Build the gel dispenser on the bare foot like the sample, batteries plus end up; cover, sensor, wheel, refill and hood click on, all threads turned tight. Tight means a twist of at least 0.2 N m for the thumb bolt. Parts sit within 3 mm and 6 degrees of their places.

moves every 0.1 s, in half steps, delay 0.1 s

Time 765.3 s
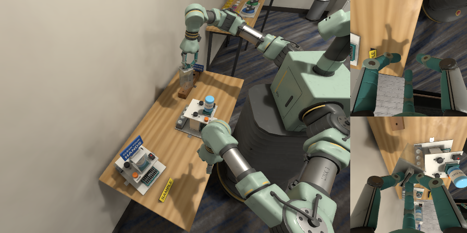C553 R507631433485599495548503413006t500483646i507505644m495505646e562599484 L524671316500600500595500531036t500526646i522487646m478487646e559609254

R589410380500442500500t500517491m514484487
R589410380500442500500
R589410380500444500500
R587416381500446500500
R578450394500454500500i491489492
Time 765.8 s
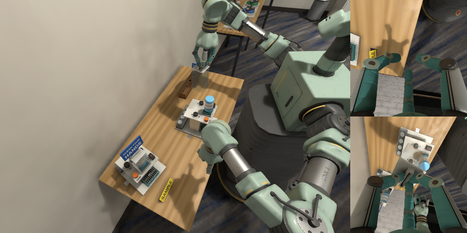C553 R524613408488599490579504439006t500483646i507504644m495504646e559586473 L524671316500600500595500531036t500526646i522487646m478487646e559609255

R567492411500464500500
R543528444500478500500
R524544472
R510536493
R505520502498498501500i491489493m513484488
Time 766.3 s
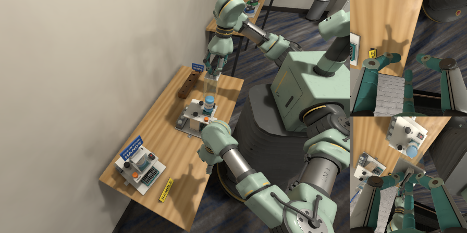C553 R534614393490599488590504456006t500483646i507504644m495504646e555583462 L524671315500600500595500531036t500526646i522487646m478487646e559609255

hold
hold
R503498501
hold
Ri492490494m513483488
hold
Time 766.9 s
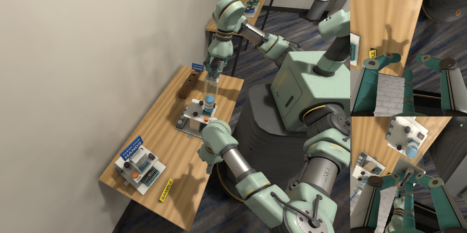C553 R535616393490599488590504456006t500483646i507504644m495504646e555585463 L524671315500600500595500531036t500526646i522487646m478487646e559609254

R502500504
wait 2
R502498504
hold
Rt500519490i493490494m512483488
hold
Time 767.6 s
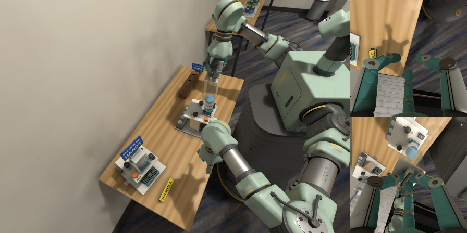C553 R534616393490599488590504456006t500482646i507504645m495504646e554586463 L524671316500600500595500531036t500526646i522487646m478487646e559609254

R504506503
R504524503501504497500
R504550503e481544503
R504576503e476564506
R504594503502502499500
R504604503
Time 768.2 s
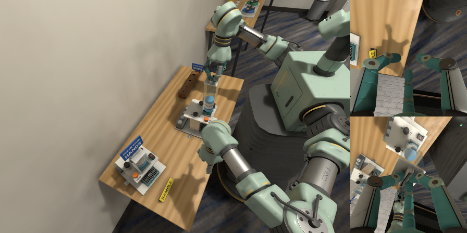C553 R534623393491599488589503455006t500483646i507504645m495504646e552591464 L524671316500600500595500531036t500526646i522487646m478487646e559609254

R504600503i494490495m511483489
R505588502
R503566501
R503538501
hold
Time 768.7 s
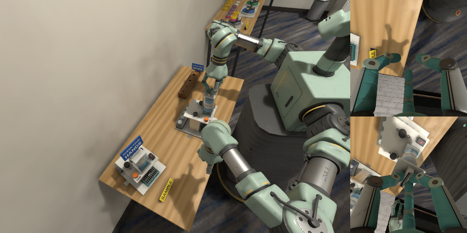C553 R535642393491599489589503454006t500483646i508504645m495504646e549605466 L524671316500600500595500531036t500526646i522487646m478487646e559609254

hold
hold
Ri495489495
hold
R504498503
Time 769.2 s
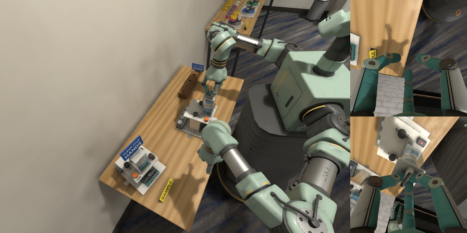C553 R534645393491599489589503454006t500482646i508504645m495504646e549607466 L524671316500600500595500531036t500526646i522487646m478487646e559609254

R505498502
R505500502
R504502503
R503504501
R503504501
R503506501
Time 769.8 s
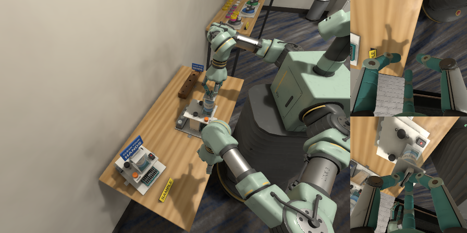C553 R535645393491599489589503454006t500482646i508504645m495504646e549607466 L524671316500600500595500531036t500526646i522487646m478487646e559609254

R503506501
hold
hold
hold
hold
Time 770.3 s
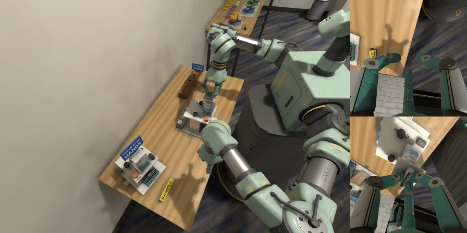C553 R535647393491599489589503454006t500482646i508504645m495504646e548608466 L524671316500600500595500531036t500526646i522487646m478487646e559609254

R504504503
R504508503
R503508501
R501504502
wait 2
R504510503
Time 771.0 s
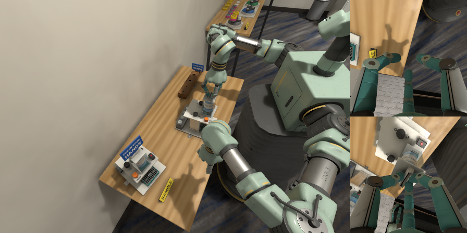C553 R535648393491599489589503454006t500482646i508504645m495504646e548609466 L524671316500600500595500531036t500526646i522487646m478487646e559609254

R504520503t500520489m510484489
R504528503
R504534503
R504534503t500517492i484492489m518489487
R504532503
R504518503
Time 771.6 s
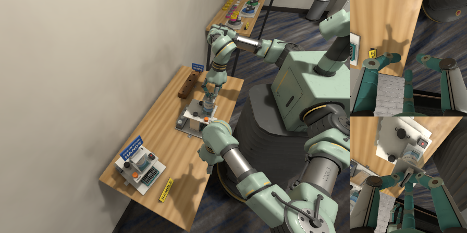C553 R535649393489599489589505454006t500482646i507504644m495504645e548610467 L525671316500600500595500531036t500526646i522487646m478487646e559609255

R504506503
R504504503
hold
hold
hold
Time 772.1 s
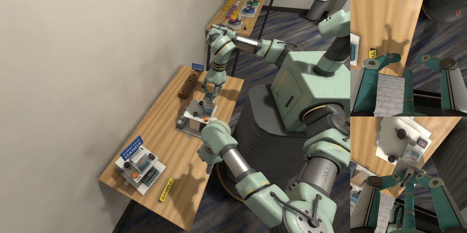C553 R534648393490599489589504454005t500483646i506505644m495505645e548609467 L524671316500600500595500531036t500526646i522487646m478487646e559609255

R505502502t500508496i493495495m509494494
R505498502t500501500i499500500m501500500
R505496502t500499500i501501500m499501500
Rt500498500i502501500m498501500
R504496503t500497499i503502499m497502499
R504490503t500497500i503502500m497502500
R504470503t500497499
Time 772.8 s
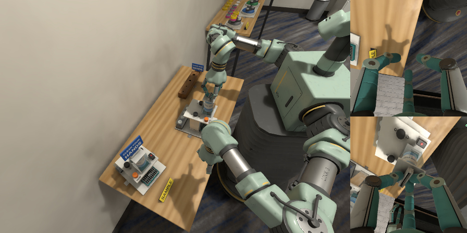C553 R535648393491599489589503454011t500480646i509506644m493506646e548609466 L524671316500600500595500531036t500526646i522487646m478487646e559609254

R502450508500498500500t500499500i505502501m495502500
R502434535500492500500t500501501i506502502m492503501
R500434570500484500500t500503501m493502501
R498462614502470499500
R496498649504458498500i502501501
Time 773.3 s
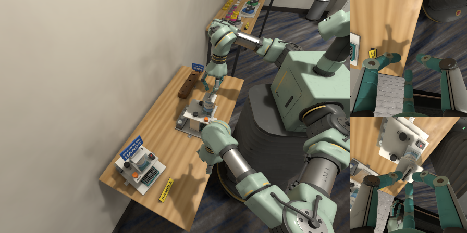C553 R535639397491599489590503458022t500479647i515509646m485510646e551603470 L524671315500600500595500531036t500526646i522487646m478487646e559609254

R495528669504448498500m499500500e586526627
R497542677505444497500m499500500
R497546677505444497500
R497546677506442499500
R496544675506442499500
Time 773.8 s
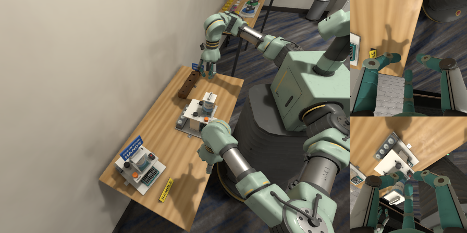C553 R533643430497599489599502490023t500480646i517510646m483510647e569605494 L524671316500600500595500531036t500526646i522487646m478487646e559609254

R496544675506442499500
R496544675504442500500
R496546675505442502500
R496546675505442502500
R496546675508442503500
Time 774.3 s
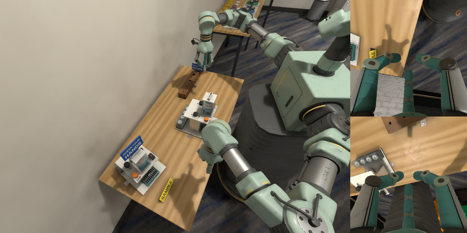C553 R532653466501600492596501529023t500480646i517510646m483510647e589609509 L524671316500600500595500531036t500526646i522487646m478487646e559609254

R498544674508442503500
R498544674506440503500
R498544674506440503500
R498546674506442503500
R497558668506442503500
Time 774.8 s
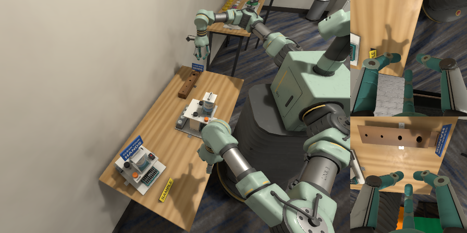C553 R531663502502600496576501565023t500480646i517510646m483510647e600612514 L524671316500600500595500531036t500526646i522487646m478487646e559609255

R499576654506444503500
R500602613505454504500
R500622570504464503500
R500614531504478503500
R501592511503486501500
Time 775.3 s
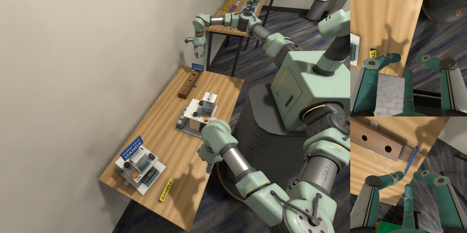C553 R531680530501600499549501587023t500480646i517510646m483510647e599618515 L524671316500600500595500531036t500526646i522487646m478487646e559609255

R503554501
R503524496501498502500
hold
hold
hold
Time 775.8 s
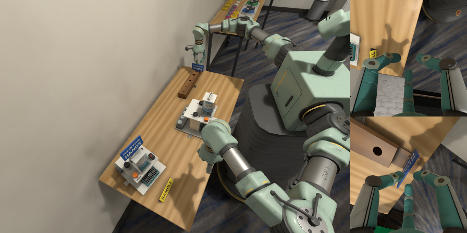C553 R531692532500600500544500590023t500480646i517510646m483510647e599623515 L524671316500600500595500531036t500526646i522487646m478487646e559609255

hold
hold
hold
R502494495
hold
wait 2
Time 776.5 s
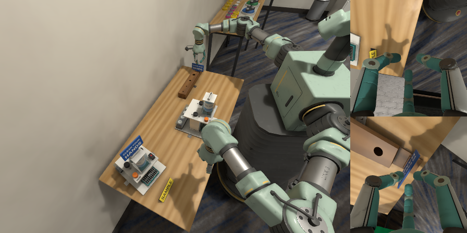C553 R531692531500600500544500590023t500480646i517510646m483510647e599623515 L524671316500600500595500531036t500526646i522487646m478487646e559609255

R501512497
R500528496500498500500
R500540496
R501538497t500504500i497498500m503498500
R501526497t500505500i496498500m504498500
R501512497t500505500i496498500m504498500
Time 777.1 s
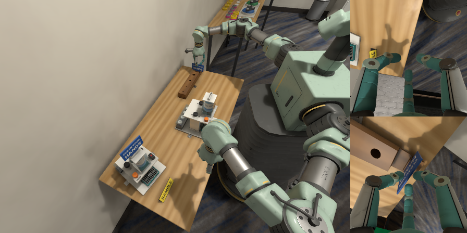C553 R531698531500600500544500590022t500481647i516509647m483510647e598625514 L524671316500600500595500531036t500526646i522487646m478487646e559609255

Rt500505500i496498500m504497500
Rt500505500i496497500m504497500
Rt500505500i496497500m504497500
Rt500505500i496497500m505497500
Rt500499500i495497500m501500500
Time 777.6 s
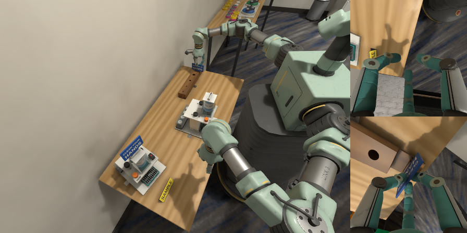C553 R530700531500600500543500590009t500488647i511506647m489506647e598626514 L524671316500600500595500531036t500526646i522487646m478487646e559609255

Rt500499499i495497499
Ri494496499
Rt500507498i495496497m506496497
Rt500512496i491494494m512493494
R504492498t500515494i488492491m515491491
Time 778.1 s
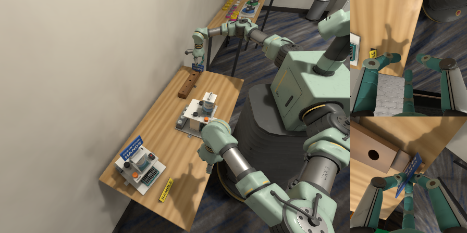C553 R530700531500600500543500590005t500487647i506504647m491506647e598626514 L524671316500600500595500531036t500526646i522487646m478487646e559609255

R504476498i488491491
R502450499501502502500m511491493
R503416496501506502500
R503386487500514500500i489491491
R503370458500524500500
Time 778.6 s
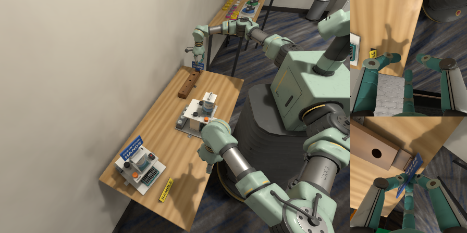C553 R530694531500600500544500590001t500490647i506505647m494505646e599623515 L524671316500600500595500531036t500526646i522487646m478487646e559609255

R504366421498532501500
R506382385498540501500
R506400359498548501500
R507414343498552501500
R508420336498552501500e473468487
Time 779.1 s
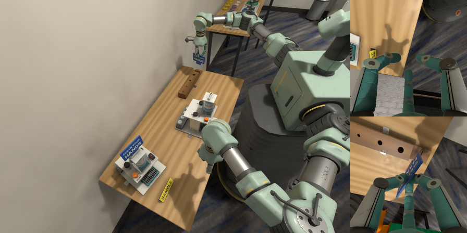C553 R531670515499600499563501577001t500490647i506505646m494505646e602615515 L524671316500600500595500531036t500526646i522487646m478487646e559609255

R508424336498552501500i489490492e460462480
R508424336498552501500e451466476
R510426337498552501500e438464467
R509424335497552499500
R509424335498554501500
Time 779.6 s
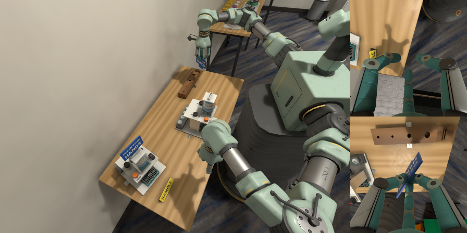C553 R531654482497600500587502550001t500490647i506505646m494505646e596608512 L524671316500600500595500531036t500526646i522487646m478487646e559609255

R508424336498554501500
R508426336498554501500t500512493i490490492
R508426336498552501500
R508426336499552503500
R509426335499552503500
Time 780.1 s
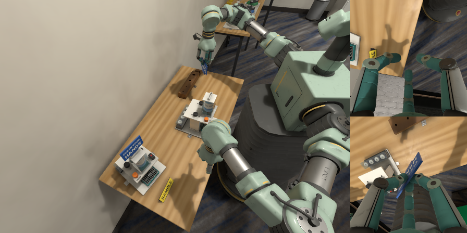C553 R532639449496600500599503515001t500490647i506505646m494505646e578600500 L524671316500600500595500531036t500526646i522487646m478487646e559609255

R508426338499554503500
R508426338499554503500m509491493
R508424338499552503500
R509432340499548503500
R509464356498540501500
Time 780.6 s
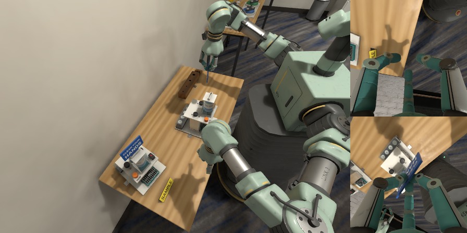C553 R533625416495600502597505478001t500490647i506504646m494505646e560589476 L524671316500600500595500531036t500526646i522487646m478487646e559609255

R508502381498530501500e447510393
R505536423498520501500
R503550462
R503540489
Rt501513493i491490493
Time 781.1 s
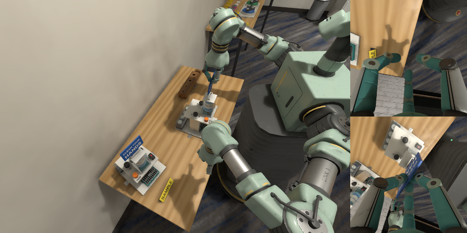C553 R533625393495600503591506459001t500490647i506504646m494505646e550589456 L524671315500600500595500531036t500526646i522487646m478487646e559609255

hold
hold
hold
hold
R502498504t501513493m508491494
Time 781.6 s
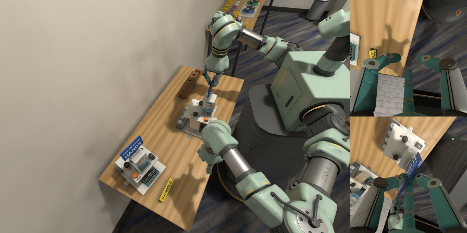C553 R533627393494600503591506458001t500490647i506504646m494505646e549591456 L524671315500600500595500531036t500526646i522487646m478487646e559609254

hold
R504500507
R502500508
hold
R503498505t501514493m507491494
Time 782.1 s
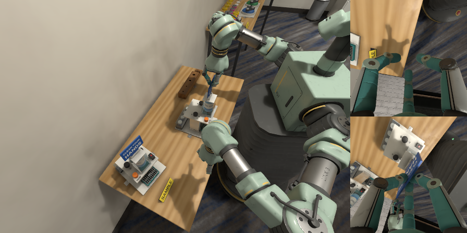C553 R533628393495600503591506458001t500490647i506504646m494505646e549591457 L524671316500600500595500531036t500526646i522487646m478487646e559609255

Rt501514493
Rt501514492
Rt501514492
Rt501514492
R503502501496502502500t501514493i492490494
R505508502494506501500t501514493
R505512502t501514492i492490493
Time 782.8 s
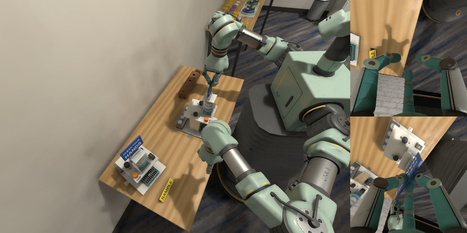C553 R533628394494600502591506458001t500490647i506504646m494505646e549592457 L524671316500600500595500531036t500526646i522487646m478487646e559609255

R505512502t501514493i491489493m507491495
R503512501t501514493
R503510501t501514492i492490493
Rt501514492i492489493
Rt501514492
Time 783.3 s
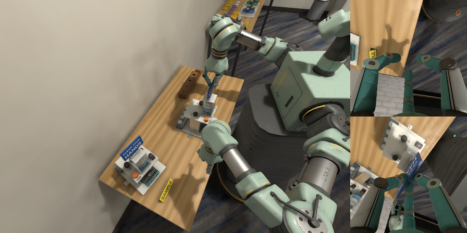C553 R534631393494600500590505456001t500490647i506504646m494505646e549595458 L524671316500600500595500531036t500526646i522487646m478487646e559609255

Rt501514492
Rt501514492
Rt501514492
Rt501514492
Rt501514492
Rt501514492
R503498501t501514492i492490493
Rt501514492
Rt501514492
Rt501514492
Rt501514492
Rt501514493
Rt501514493
R503502501498500501500t501514492
R504510503497500499500t501514492
R502514504496500497500t501514492
